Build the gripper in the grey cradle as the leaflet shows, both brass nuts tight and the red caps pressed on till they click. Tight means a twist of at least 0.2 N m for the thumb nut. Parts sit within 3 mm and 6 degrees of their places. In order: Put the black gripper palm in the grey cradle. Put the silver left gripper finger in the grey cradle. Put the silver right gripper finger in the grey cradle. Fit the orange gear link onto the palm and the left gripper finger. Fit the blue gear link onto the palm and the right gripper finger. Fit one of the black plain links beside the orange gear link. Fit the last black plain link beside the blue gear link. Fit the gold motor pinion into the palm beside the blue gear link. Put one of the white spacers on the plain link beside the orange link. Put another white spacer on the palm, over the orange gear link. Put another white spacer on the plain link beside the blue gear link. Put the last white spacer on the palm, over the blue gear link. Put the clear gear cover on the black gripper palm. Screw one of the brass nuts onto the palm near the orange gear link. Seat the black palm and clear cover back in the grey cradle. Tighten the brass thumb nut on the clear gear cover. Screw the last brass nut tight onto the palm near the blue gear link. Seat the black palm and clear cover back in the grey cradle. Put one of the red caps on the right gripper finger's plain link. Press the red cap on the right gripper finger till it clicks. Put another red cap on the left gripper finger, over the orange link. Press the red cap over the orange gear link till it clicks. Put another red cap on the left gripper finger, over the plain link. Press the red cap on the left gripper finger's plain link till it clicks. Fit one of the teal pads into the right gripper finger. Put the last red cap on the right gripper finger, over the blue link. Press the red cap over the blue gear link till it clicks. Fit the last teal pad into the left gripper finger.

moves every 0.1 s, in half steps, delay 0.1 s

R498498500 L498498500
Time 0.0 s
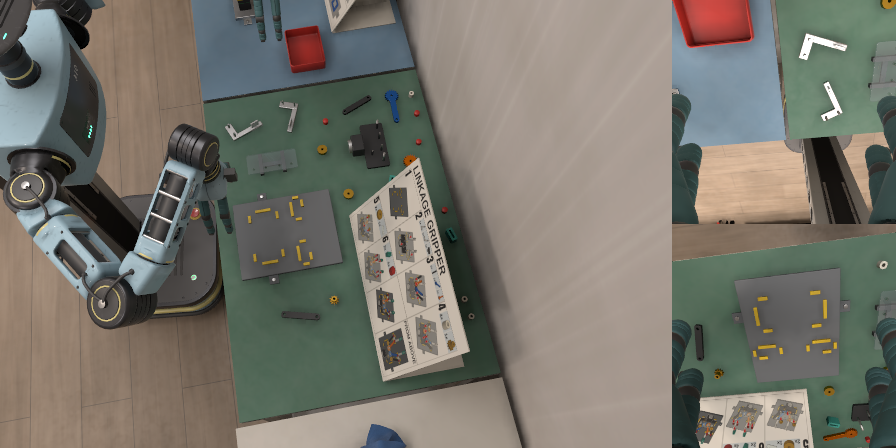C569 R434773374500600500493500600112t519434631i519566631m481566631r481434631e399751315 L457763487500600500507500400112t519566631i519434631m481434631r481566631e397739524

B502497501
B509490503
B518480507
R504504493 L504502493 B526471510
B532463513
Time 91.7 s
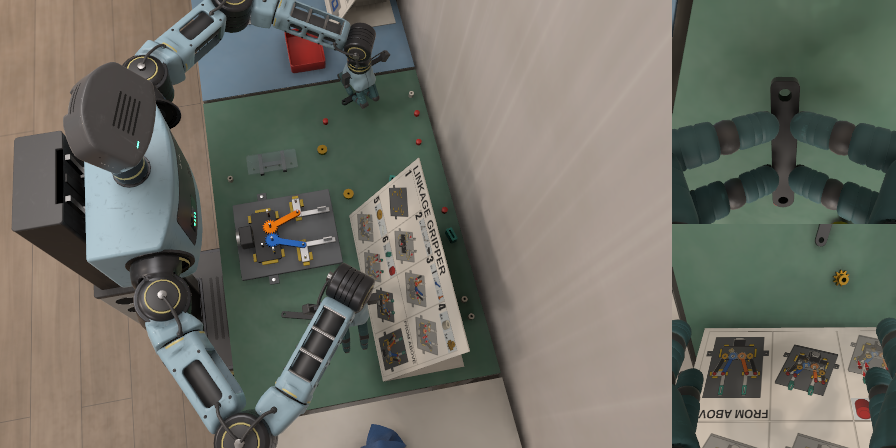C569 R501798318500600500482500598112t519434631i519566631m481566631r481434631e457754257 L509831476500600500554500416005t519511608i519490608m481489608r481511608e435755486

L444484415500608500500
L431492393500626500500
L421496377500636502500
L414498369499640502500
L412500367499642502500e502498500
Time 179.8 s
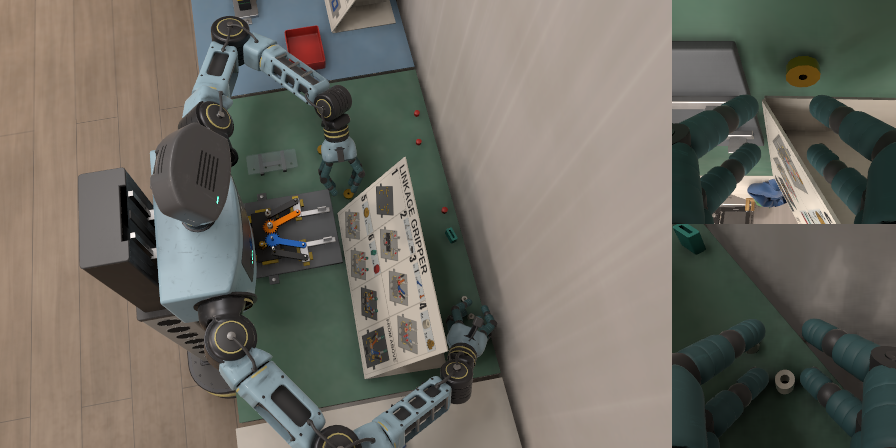C569 R574835328534553578592500460022t519481631i519519631m481519631r481481631e492780251 L498827407510582444599500516031t519523632i519476631m481476631r481524631e430783483

hold
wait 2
Rt500505500i500495500m500495500r500505500
R500498498
Rt500505500i500495500r500505500
Rt500505500i500495500m500495500r500505500
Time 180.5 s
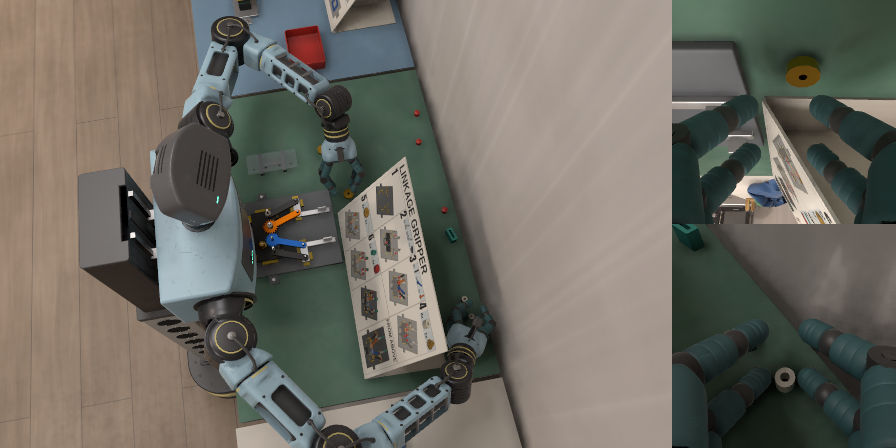C569 R574836328534553577592500460016t519484631i519516631m481516631r481484631e492781251 L498827407510582444599500516031t519523632i519476631m481476631r481524631e430783483

Rt500501499i500498499m500498499r500502499
Rt500501499i500498499m500498499r500503499
Rr500502499
hold
hold
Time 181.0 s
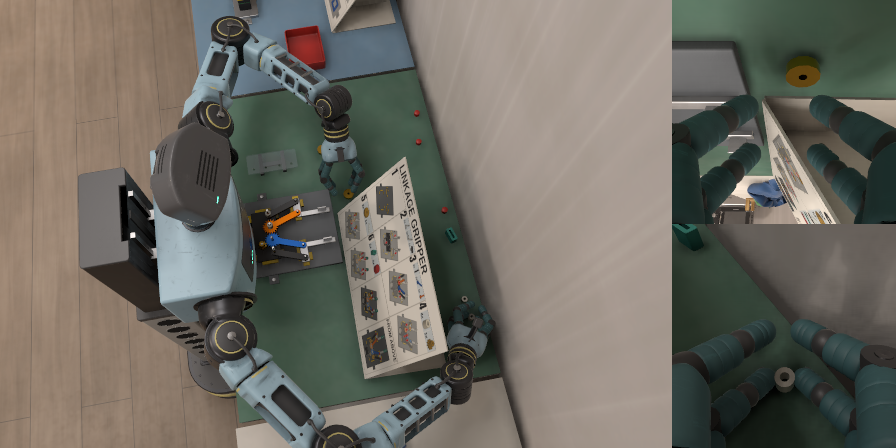C569 R574836328534553577592500460008t519488630i519512630m481514631r481487631e492781251 L498827407510582444599500516031t519523632i519476631m481476631r481524631e430783483

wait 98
R498488500
R497476497
R494460483
R491450465
R485450440
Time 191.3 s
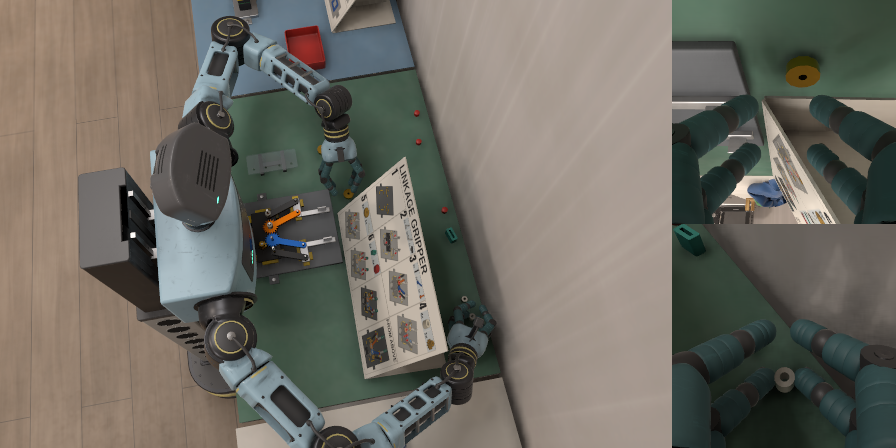C569 R574834328534553577591500460008t519488630i519512630m481514631r481487631e491779250 L498827407510582444599500516031t519523632i519476631m481476631r481524631e430783483

R478460417500502500500
R468470393500504500500
R455480375502508500500
R440486371502512500500
R423492377500512500500
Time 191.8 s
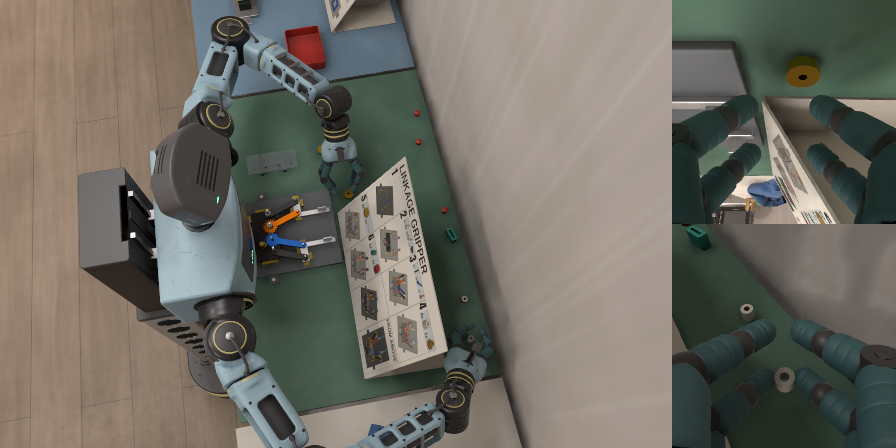C569 R570826311536553577590500457008t519488630i519512630m481514631r481487631e481776241 L498827407510582443599500516031t519523632i519476631m481476631r481524631e430783483

R402492386500510500500
R383494399500510500500
R365496418500508502500
R352498435500506502500e349474479
R338500451500504502500e334492495 Le500504500
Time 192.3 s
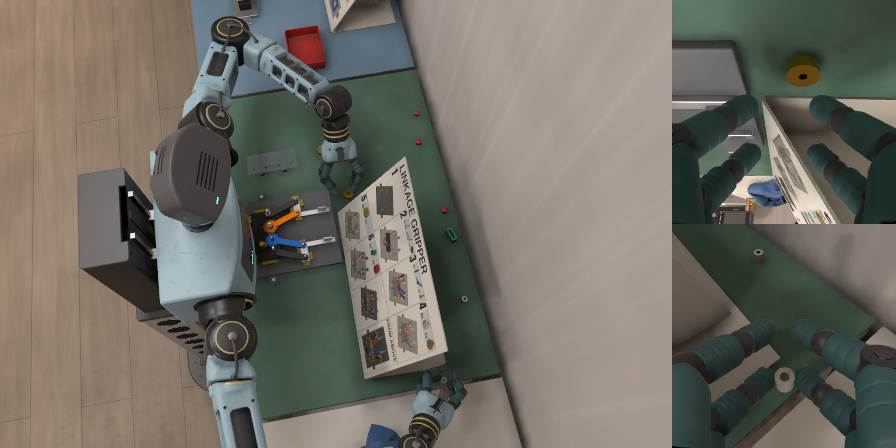C569 R551824288543553573586499450008t519488630i519512630m481514631r481487631e456771232 L498827407510582444599500516031t519523632i519476631m481476631r481524631e430783483

R330500463e322510513 Le498504500
R338502476502502501500e324522531
R349506489502502501500e338528546 Le504496499
R363514519502502501500e359526555
R376522549502502501500e376516559
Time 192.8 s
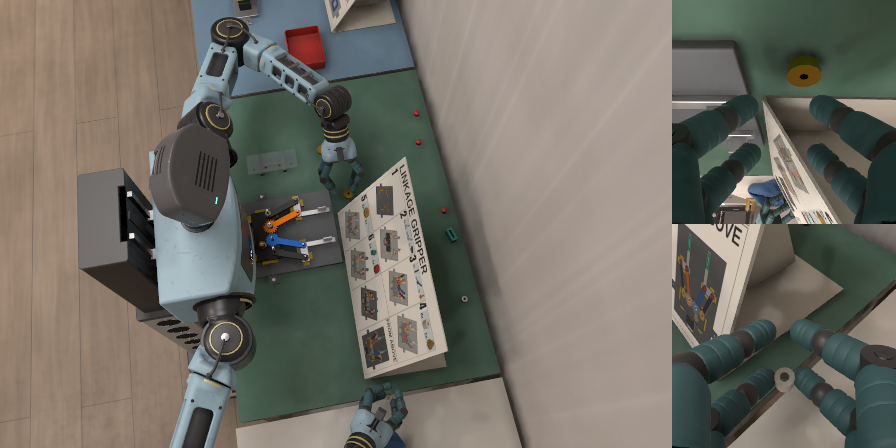C569 R520825280546553571584499446008t519488630i519512630m481514631r481487631e422772234 L498827407509582444599500516031t519523632i519476631m481476631r481524631e431784483

R397528568502502500500e402510555
R420530569500502500500e427510547
R448532550e457522533
R472534527e478528520
R489532513e494528508
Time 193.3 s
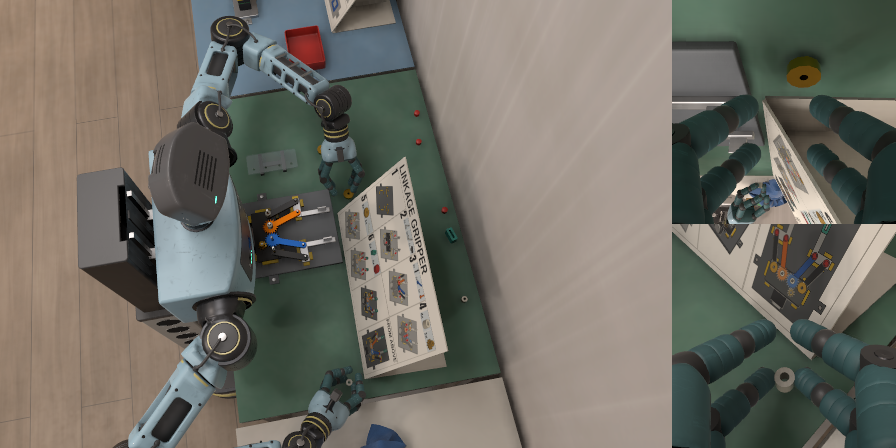C569 R501830290548553570583499444008t519488630i519512630m481514631r481487631e403775245 L498827407510582444599500516031t519523632i519476631m481476631r481524631e431783483

R495528505e501526504
R499520502
R498514500
hold
hold
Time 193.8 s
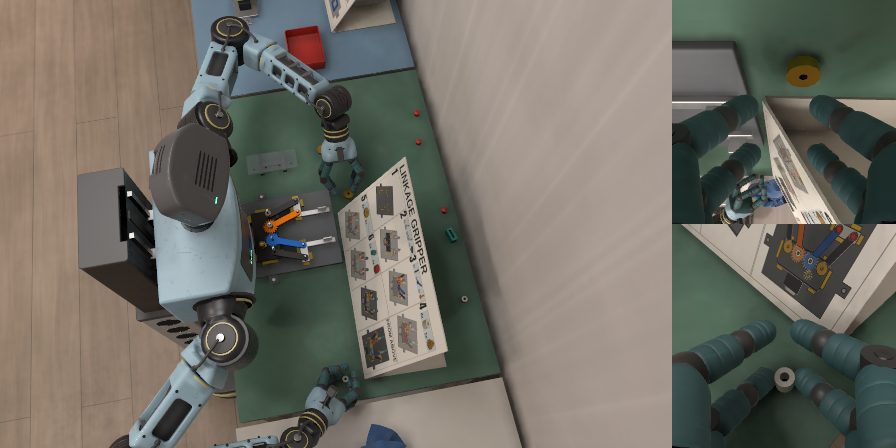C569 R500835292547553571583500445008t519488630i519512630m481514631r481487631e402779246 L498827407510582444599500516031t519523632i519476631m481476631r481524631e431783483

hold
hold
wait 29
Rt500498500i500502500m500501500r500500499
Rt500495501i500505501m500503500r500497500
R498498500t500494501i500507501m500505500r500495500
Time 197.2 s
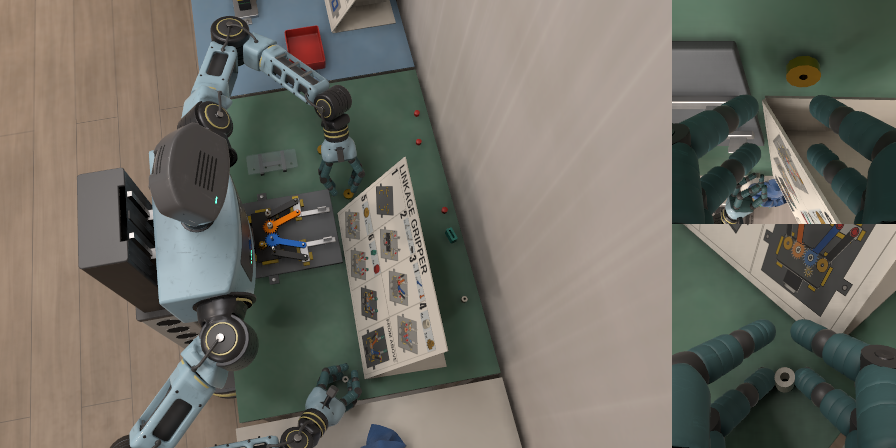C569 R499836292547553571583500445010t519487630i519513630m481515631r481486631e403779246 L498827407510582444599500516031t519523632i519476631m481476631r481524631e431783483

Rr500495500
hold
Rr500498500
Rt500499500
R500496500
R500486500
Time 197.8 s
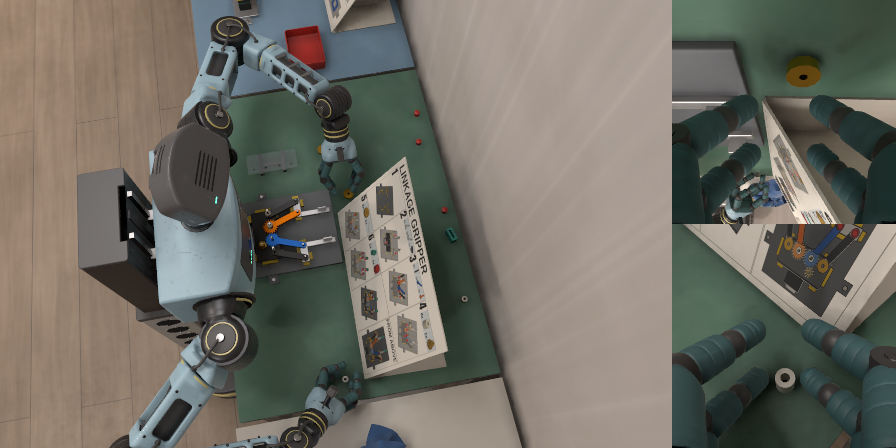C569 R499836292547553571583500445021t519481631i519519631m481519631r481481631e402779246 L498827407510582444599500516031t519523632i519476631m481476631r481524631e431783483

R500472498
R502456489
R510448481
R522452466
R542462453500498500500
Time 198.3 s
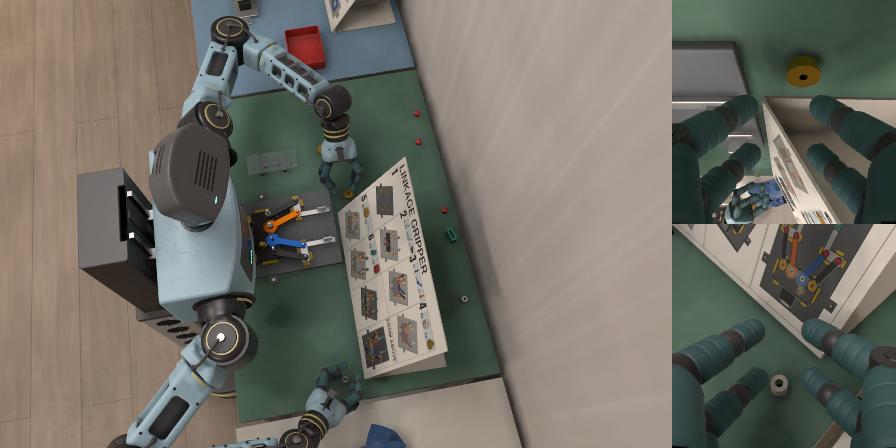C569 R500829290547553570583500445022t519481631i519519631m481519631r481481631e401778246 L498827407510582444599500516031t519523632i519476631m481476631r481524631e431783483

R571472444498496500500
R596478446499494502500e595516444
R617484465498494500500e619512440
R633488490500494500500e640506443
R649492513500494500500e661496450
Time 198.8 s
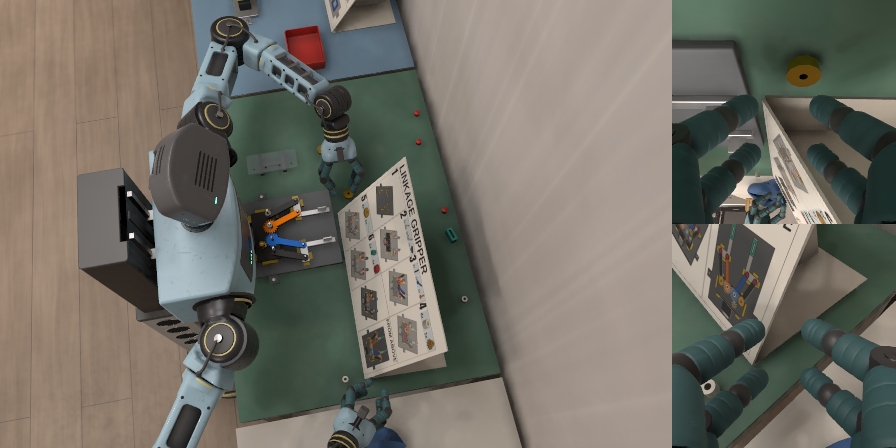C569 R516824281543554572585501448022t519481631i519519631m481519631r481481631e415779238 L498827407510582444599500517031t519523632i519476631m481476631r481524631e431783483

R661494527500492500500
R664496538498490499500
R658498550498488499500
R647500569499486496500
R635500589499484496500
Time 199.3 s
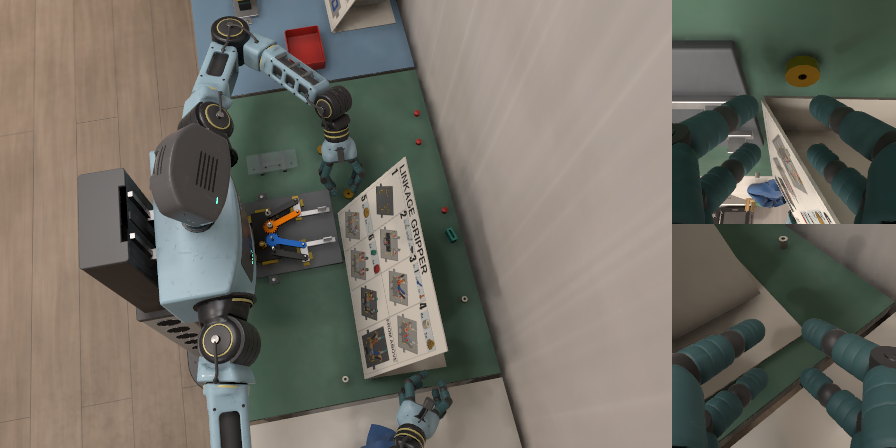C569 R544823286538554575589502454022t519481631i519519631m481519631r481481631e450776231 L498827407510582444599500517031t519523632i519476631m481476631r481524631e431783483

R613502608501482496500e653486555 Le500498500
R590506624503482495500e633510562
R565510641505480497500e613530565
R546512647507482496500e599534566
R527512637505486497500e576530558
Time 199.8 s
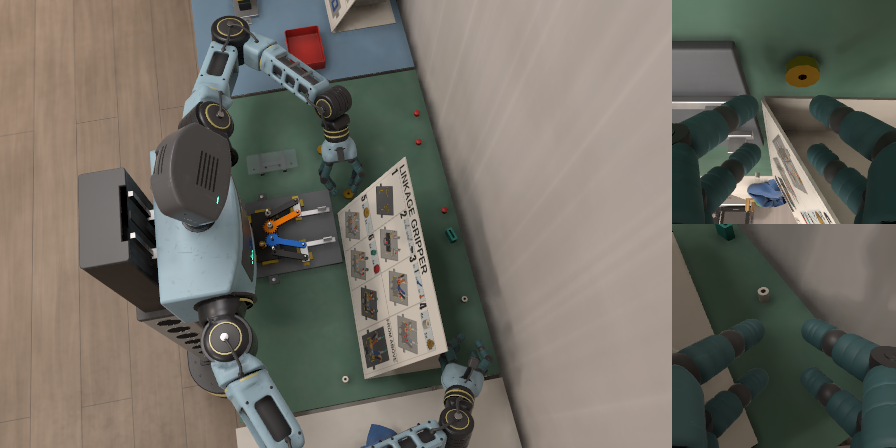C569 R568824309527552581595501468022t519481631i519519631m481519631r481481631e480773241 L498827407510582444599500517031t519523632i519476631m481476631r481524631e430783483

R515512620503492497500e553530547
R506510599e540522538
R500508582
R497508565502500500500
R498506550
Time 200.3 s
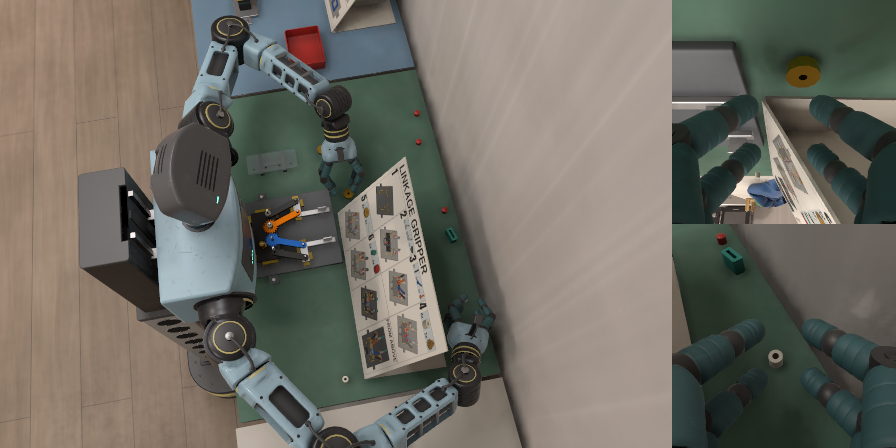C569 R571826329523551583596500473022t519481631i519519631m481519631r481481631e492778250 L498827407510582444599500517031t519523632i519476631m481476631r481524631e430783483

R497504532
hold
hold
hold
hold
R499512502
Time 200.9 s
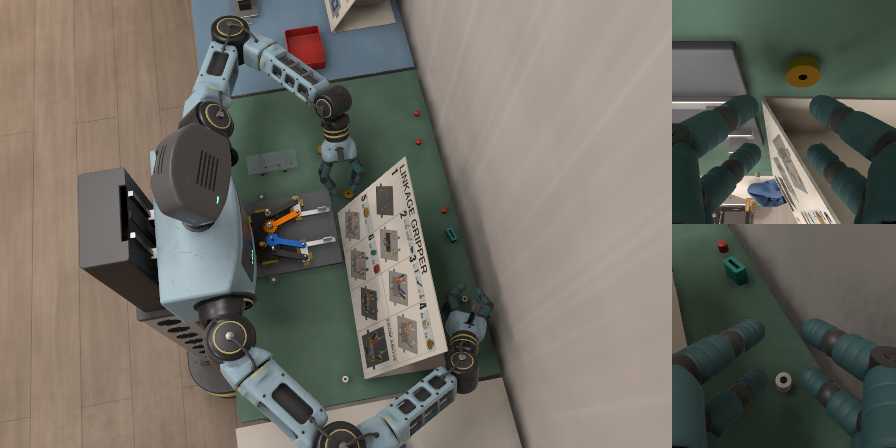C569 R570827336523550583596501473022t519481631i519519631m481519631r481481631e494779252 L498827407510582444599500516031t519523632i519476631m481476631r481524631e430783483

R499524506e504522509
R500534508
R500536510500500498500
R500532510e503528512
R498526511e503528512
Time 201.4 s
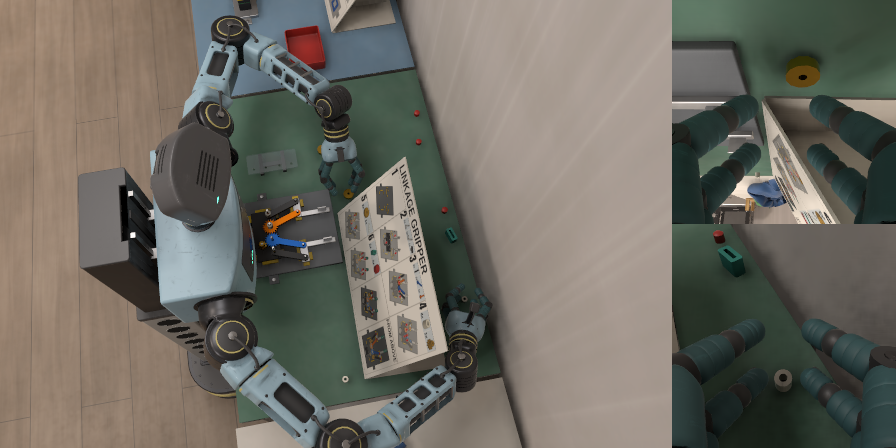C569 R571832337523550584596500473022t519481631i519519631m481519631r481481631e495782254 L498827407510582444599500517031t519523632i519476631m481476631r481524631e430783483

R498520507
R499514502
R498508500
hold
hold
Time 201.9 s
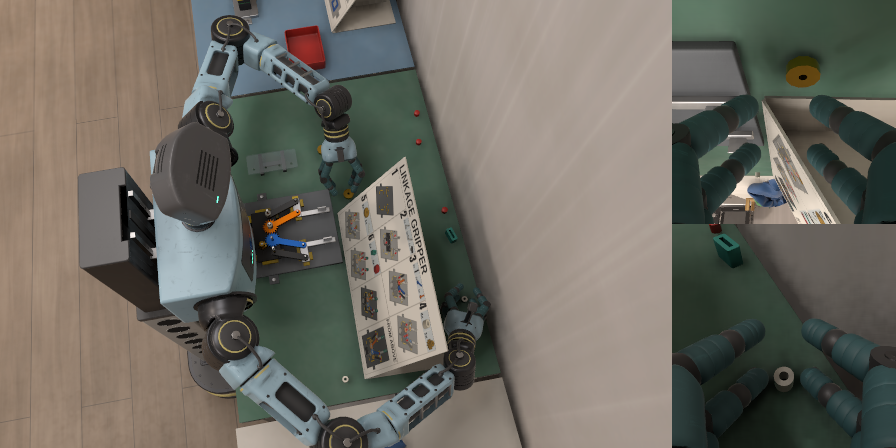C569 R571836338523550583596500473022t519481631i519519631m481519631r481481631e495786255 L498827407510582444599500517031t519523632i519476631m481476631r481524631e430783483

hold
Rt500505500i500494500m500496500r500504500
hold
Rt500505500m500496500r500504500
Rt500505500i500495500m500496500r500504500
Rm500496500r500504500
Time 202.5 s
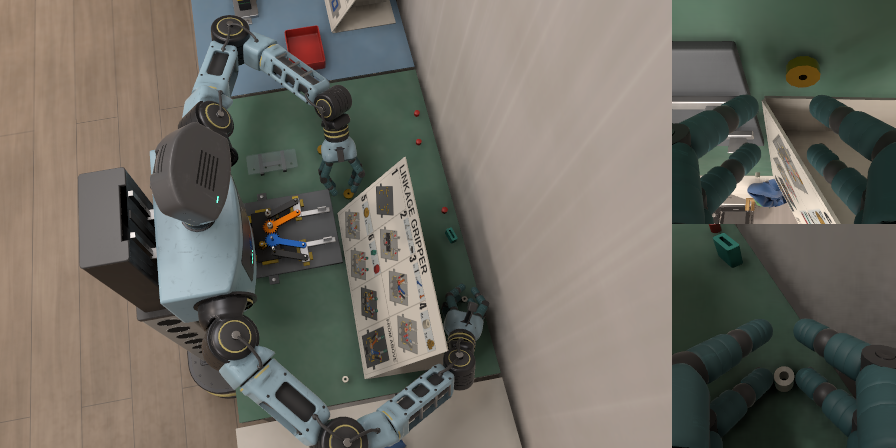C569 R571836338523550583596500473012t519485631i519514631m481516631r481484631e495786255 L498827407510582444599500516031t519523632i519476631m481476631r481524631e430783483

Rm500496500r500504500
Rt500501499i500497498m500498499r500502499
Ri500498499m500499499
Rt500501500i500501500m500497500r500503500
Rt500500501i500501501m500496501
Rr500504501
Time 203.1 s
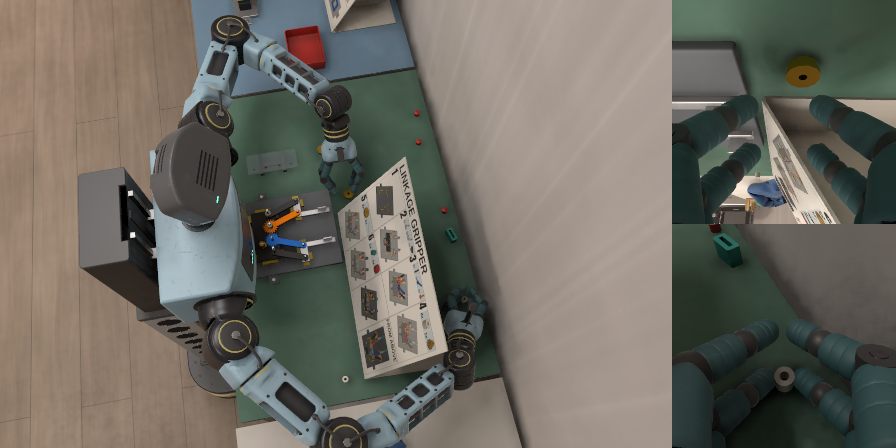C569 R571836338523550583596500473004t519489630i519509630m481513631r481487631e495786255 L498827407510582444599500516031t519523632i519476631m481476631r481524631e430783483

Rm500495499r500504499
Rr500505499
Rm500495498
Rm500495498r500505498
Rm500494498r500506498
hold
Rt500495500i500505500m500499498r500501498
Rt500490500i500510500m500506498r500495498
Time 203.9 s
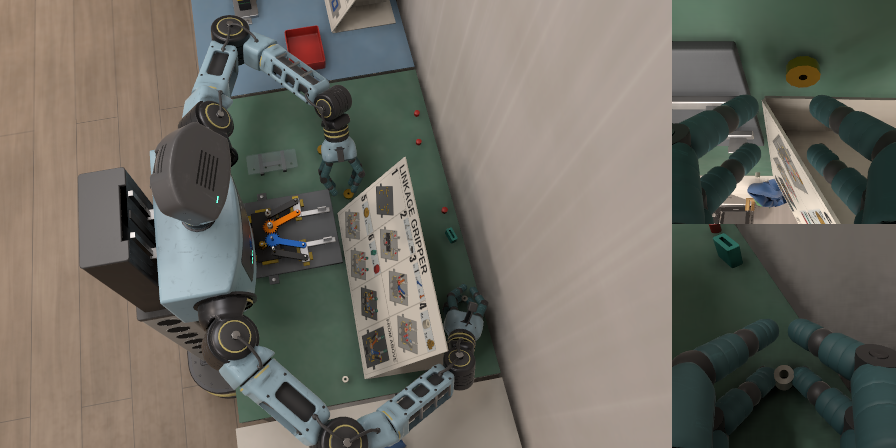C569 R571836338523550583596500473005t519489631i519510631m481512632r481487632e495786255 L498827407510582444599500516031t519523632i519476631m481476631r481524631e430783483

R498498500m500507498r500494498
Rm500507499r500493498
Rr500495500
Rm500502501
Rm500501501r500499501
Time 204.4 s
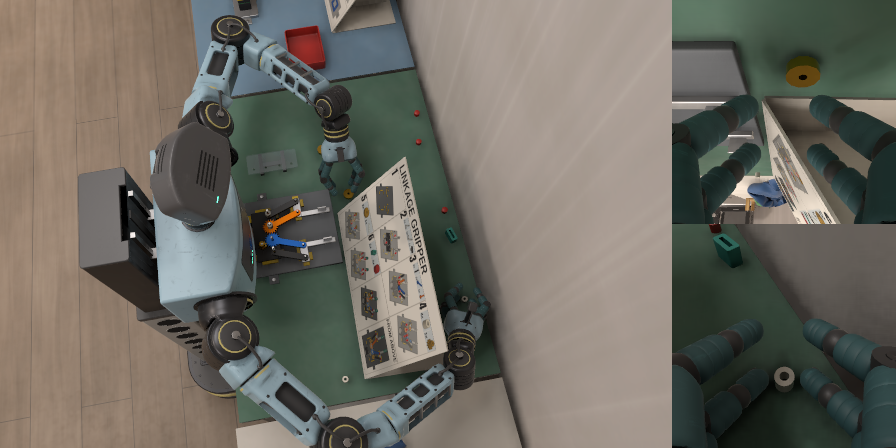C569 R571836338523550583596500473024t519479631i519520631m481520630r481481630e495786255 L498827407510582444599500516031t519523632i519476631m481476631r481524631e430783483

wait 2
R498496500
R498492500
R498488499
R498482499
R498476499
R498468500
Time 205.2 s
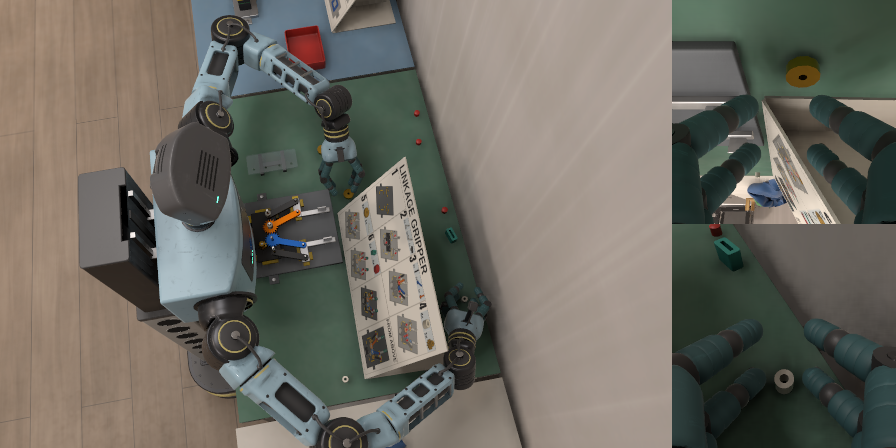C569 R571835338524550583596500473025t519479631i519520631m481521631r481480631e495785255 L498827407510582444599500516031t519523632i519476631m481476631r481524631e430783483

R498460500
R500454500
R498454500
R498460500
R498474499
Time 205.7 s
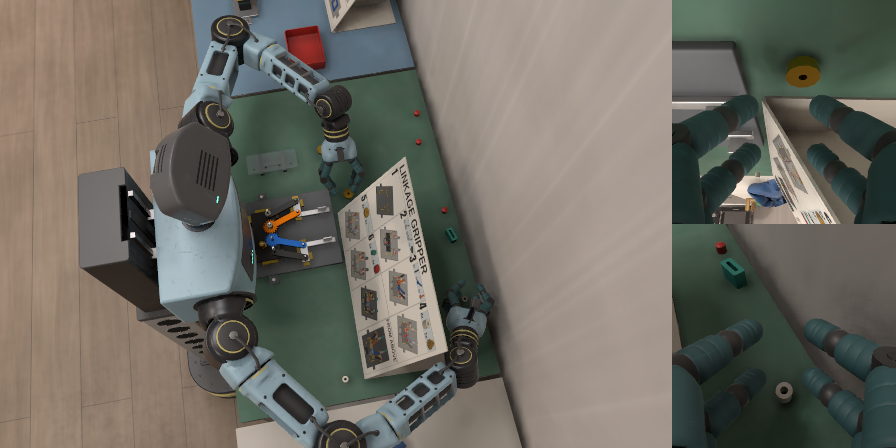C569 R571827338524550583596500473025t519479631i519520631m481521631r481480631e494782254 L498827407510582444599500516031t519523632i519476631m481476631r481524631e430783483

hold
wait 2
R498498500
hold
R498500500t500502500i500498500m500499500
R498508500i500499500r500501500
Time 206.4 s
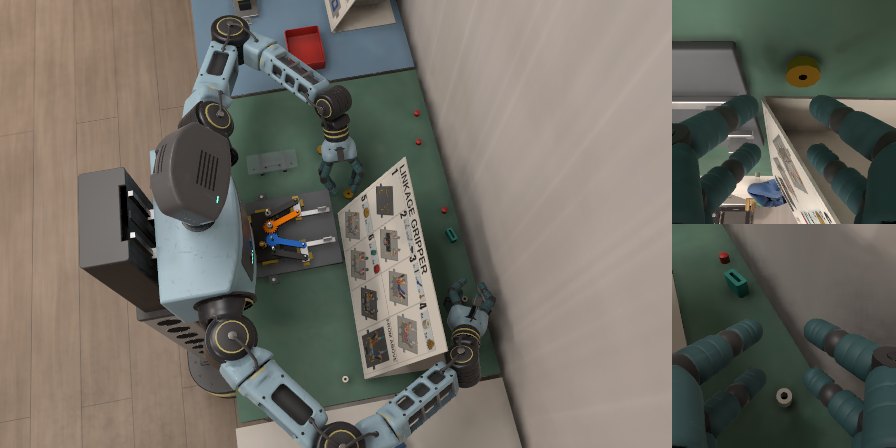C569 R571824338523550583596500473025t519479631i519520631m481521631r481480631e494781253 L498827407510582444599500516031t519523632i519476631m481476631r481524631e430783483

R498518500
R498532500m500499500
R498540500
R498544499
R498540500
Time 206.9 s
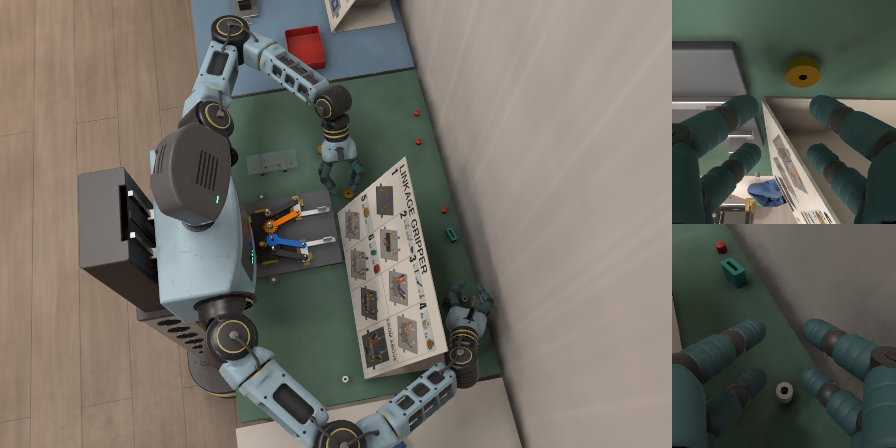C569 R571829339523550583596500473022t519481631i519519631m481519631r481480631e494783254 L498827407510582444599500517031t519523632i519476631m481476631r481524631e430783483

R498534499
R498526499
R498518499
R498512500
hold
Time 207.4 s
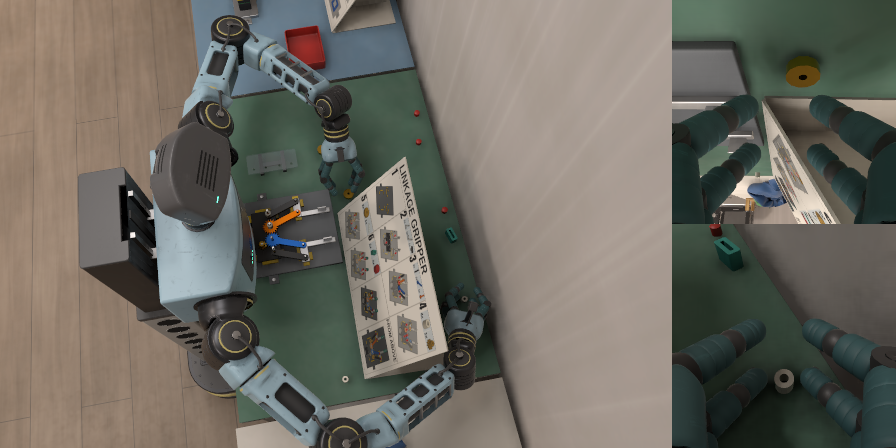C569 R571835338523550584596500473022t519481631i519519631m481519631r481480631e494786255 L498827407510582444599500516031t519523632i519476631m481476631r481524631e430783483

hold
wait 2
Rt500506500i500495500m500495500r500504500
R498500499
Rt500506500i500494500m500495500r500504500
Rt500504500i500494500m500495500r500504500
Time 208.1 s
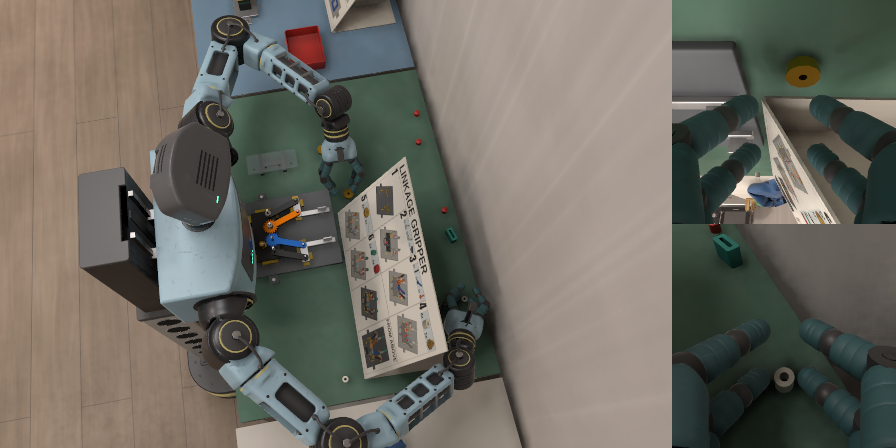C569 R571836339523550583596500473015t519485631i519516631m481516631r481483631e495786255 L498827407510582444599500516031t519523632i519476631m481476631r481524631e430783483

Rm500496500r500504500
Rr500504500
Rt500502499i500498499m500498499r500502499
Rt500500499i500499500m500498500r500504500
Rm500497500r500504500
Rt500499500r500505500
Rm500496499r500505499
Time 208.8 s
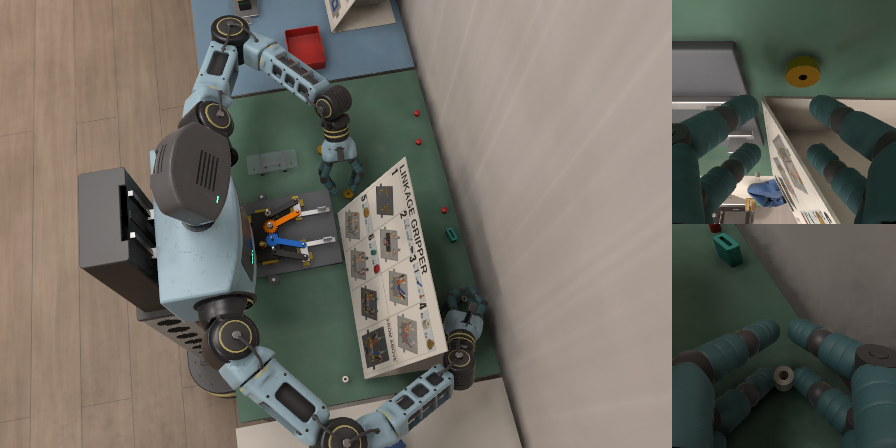C569 R571836338523550583596500473004t519489631i519510631m481513632r481487632e494786255 L498827407510582444599500516031t519523632i519476631m481476631r481524631e430783483

Rr500505499
Rr500505499
Ri500501500m500495498r500506498
Rm500494498
R498494500r500506498 L498496509504500501500
R497482497 L497492521513500503500
R497470488m500493497r500507497e498478490 L498482550530500505500
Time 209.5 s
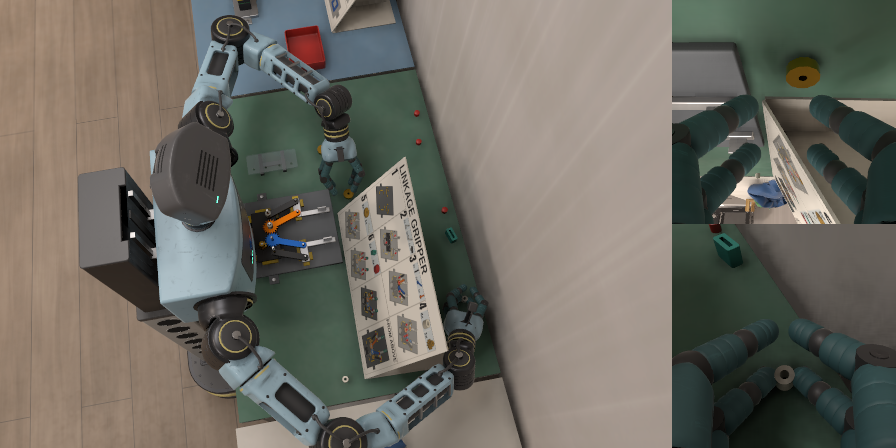C569 R571836338523550583596500473005t519489631i519511631m481513632r481488632e494786255 L498827408509583444599500516031t519523632i519476631m481476631r481524631e430782483

R495460472 L496472583549498509500
R493456454 L495462613566498511500
R490458434m500492497r500507497 L493456629575498513500
R488464417500502502500r500508497 L493458621571498513500
R486470399500504500500 L495466596558498510500
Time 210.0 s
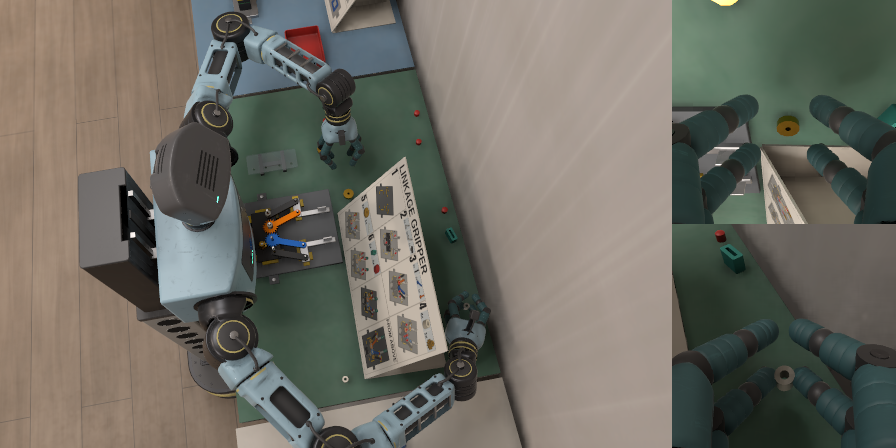C569 R570828331524550583596500473006t519489631i519511631m481512632r481488632e492782251 L497822427504597477599500517031t519523632i519476631m481476631r481524631e432780483

R480476383500506500500m500491497 L495476565541498508500
R475482372500508500500m500491496r500508496
R467486372500510500500r500509496 L497494515513500503500
R461488382m500490496
R457492399e437498468
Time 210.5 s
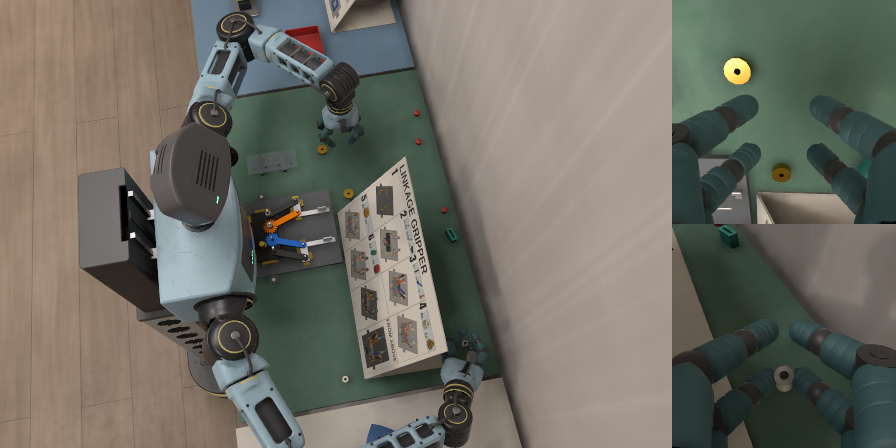C569 R566824307528550582595500467006t519489631i519511631m481512631r481488631e480779241 L497818438500600499598500518031t519523632i519476631m481476631r481524631e436779483

R458494420500502502500m500490496r500510496e442510475
R459496432e452516481
R459496442e451514483
R458496453m500489496e453512485
R457496457r500511496e454514487
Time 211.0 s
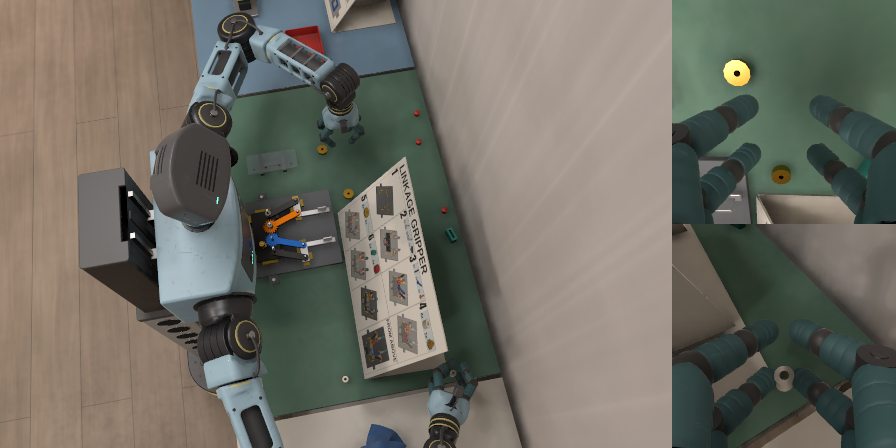C569 R559823293529550582594501466006t519489631i519511631m481512631r481488631e469779236 L497818438500600500598500518031t519523632i519476631m481476631r481524631e437780482

R456496461e454518489
R445496462500498500500e442536491
R437496460m500488495
R442498463r500512495
R460498473498502499500
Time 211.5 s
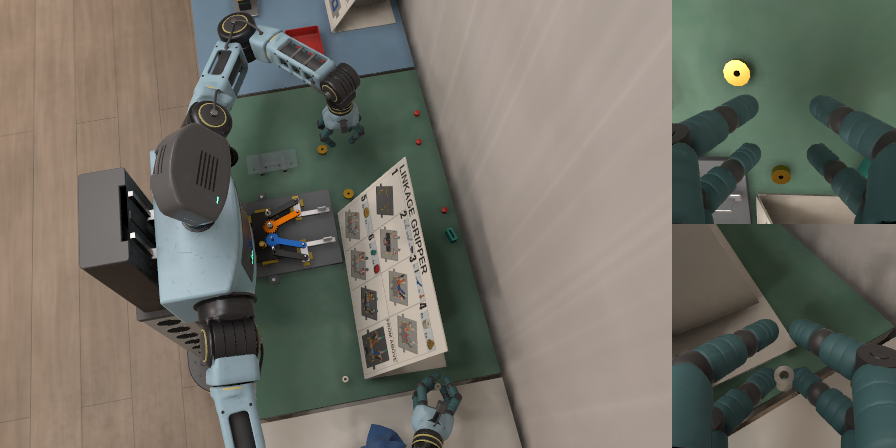C569 R548823285529550582594500467006t519489631i519511631m481512631r481488631e458784234 L497818438500600500598500518031t519523632i519476631m481476631r481524631e437780482

hold
Rm500487495
Rr500513495
hold
hold
R496492499 L496494501
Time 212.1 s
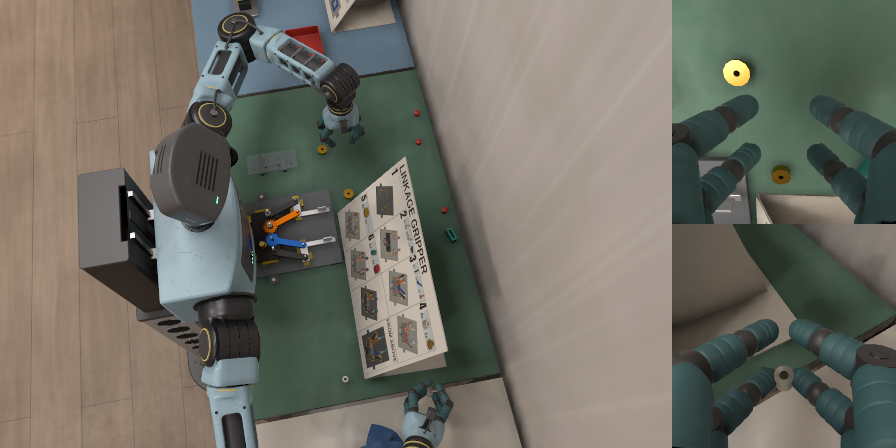C569 R545823282529551581594500466006t519489631i519511631m481512631r481488631e452789234 L497818438500600500598500518031t519523632i519476631m481476631r481524631e437780482

R496480501m500486494r500514494e502480500 L496482501e500482500
R498462500e502462500 L498464500e500464500
R498446500e504446499 L498444500e502448500
R498434500e502442500 L498434500e504444499
R496432501r500515494e502442500 L498432500e504442499
